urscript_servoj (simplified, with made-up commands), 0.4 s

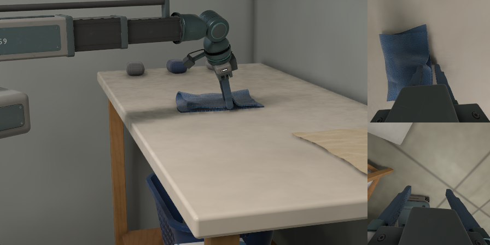R joints 0 148 194 0 -90 0, 793 -169 885, 0 0 -100, 0 -100 0, 80. L joints 72 109 124 -18 -69 -14, 206 877 912, -16 43 -89, 78 -49 -39, 26. Torso joints 635. Camera 1286 -375 1264, -69 69 -24, 71 70 -2
right: servoj([0.0000, 0.148, 0.194, -0.0001, -1.5718, 0.0001])
right: rq_move(0)
left: servoj([1.2591, 0.109, 0.124, -0.3151, -1.1993, -0.2475])
left: rq_move(172)
set_torso([0.635])

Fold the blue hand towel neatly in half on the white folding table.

left: servoj([1.1575, 0.103, 0.118, -0.5398, -1.2105, -0.1346])
left: rq_move(43)
